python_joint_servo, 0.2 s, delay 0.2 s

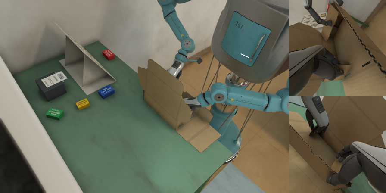R joints 69 40 -115 116 -1 -59 98, 413 -114 69, 16 7 -99, 94 28 17, 59, tips 15 8 124, 21 85 125, 4 79 124. L joints 24 19 -47 92 19 -49 -26, 482 66 38, 42 18 -89, -42 91 -2, 0, tips 15 -39 124, 21 -50 125, 4 -52 124. Torso joints 411. Base. Camera 961 472 849, -37 -56 -74, -85 53 2
right.servo_j([1.199, 0.703, -2.001, 2.020, -0.018, -1.034, 1.717])
right.gripper.move(0.059)
right.move_thumb(0.015, 0.008, 0.124)
right.move_index(0.021, 0.085, 0.125)
right.move_middle(0.004, 0.079, 0.124)
left.servo_j([0.425, 0.334, -0.823, 1.613, 0.323, -0.850, -0.456])
left.gripper.move(0.000)
left.move_thumb(0.015, -0.039, 0.124)
left.move_index(0.021, -0.050, 0.125)
left.move_middle(0.004, -0.052, 0.124)
torso.move(0.411)
base.move(0.000, 0.000, 0.000)

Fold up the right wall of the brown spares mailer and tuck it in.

right.servo_j([1.321, 0.654, -2.046, 1.904, 0.305, -0.875, 1.535])
right.gripper.move(0.061)
right.move_middle(0.003, 0.084, 0.126)
left.servo_j([0.428, 0.332, -0.829, 1.594, 0.335, -0.845, -0.463])
left.move_thumb(0.018, -0.065, 0.111)
left.move_index(0.018, -0.028, 0.113)
left.move_middle(0.004, -0.048, 0.123)
